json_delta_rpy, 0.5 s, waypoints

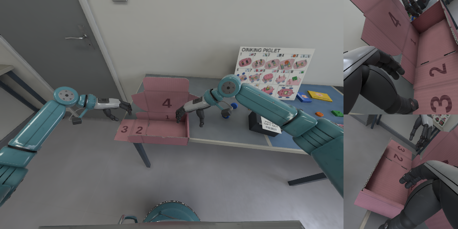R 483 -88 862, -14 4 -99, 28 96 0, 89, tips 15 -5 124, 21 99 125, 4 99 125. L 546 238 840, 10 -23 -97, -39 89 -25, 54, tips 15 -12 124, 21 -81 125, 4 -81 125. Base. Camera 176 -1 1284, 65 -1 -76, -2 -100 0

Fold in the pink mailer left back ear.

{"right": {"position": {"x": 14.0, "y": 10.8, "z": -81.8}, "rotation": {"roll": -7.3, "pitch": -10.5, "yaw": 11.8}, "thumb": {"thumb_x": 0.1, "thumb_y": 0.5, "thumb_z": 0.0}, "index": {"index_x": -0.1, "index_y": -0.8, "index_z": 0.0}, "middle": {"middle_x": 0.0, "middle_y": -0.3, "middle_z": 0.0}}, "left": {"position": {"x": 72.2, "y": 2.5, "z": -39.4}, "rotation": {"roll": 8.7, "pitch": -17.9, "yaw": -23.5}, "thumb": {"thumb_x": 0.1, "thumb_y": -0.1, "thumb_z": 0.0}, "index": {"index_x": -0.1, "index_y": 0.1, "index_z": 0.1}, "middle": {"middle_x": 0.0, "middle_y": -0.2, "middle_z": 0.0}}, "base": {"forward": 0.0, "left": -0.2, "turn_left": 0.0}}
